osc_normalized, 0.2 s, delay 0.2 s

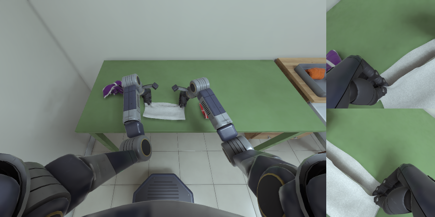R 556 -112 850, -28 14 -95, 96 7 -27, 0, tips 15 44 123, 22 52 126, 3 46 125, -12 47 122, -28 88 110. L 574 88 850, -29 -11 -95, -95 16 27, 0, tips 15 -45 123, 22 -51 126, 2 -46 125, -13 -46 122, -27 -87 110. Base. Head 0 56. Camera 105 -1 1490, 56 0 -83, 0 -100 0

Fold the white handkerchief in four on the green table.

[0.028, -0.001, -0.064, 0.007, 0.038, 0.000, 1.00, 0.000, 0.000, 0.000, 0.000, 0.000, 0.000, 0.000, 0.000, 0.000, 0.000, 0.000, 0.000, 0.000, 0.000, 0.000, 0.034, -0.001, -0.070, 0.009, 0.043, -0.002, 1.00, 0.000, 0.000, 0.000, 0.000, 0.000, 0.000, 0.000, 0.000, 0.000, 0.000, 0.000, 0.000, 0.000, 0.000, 0.000, 0.000, 0.000, 0.000, 0.000, 0.000]
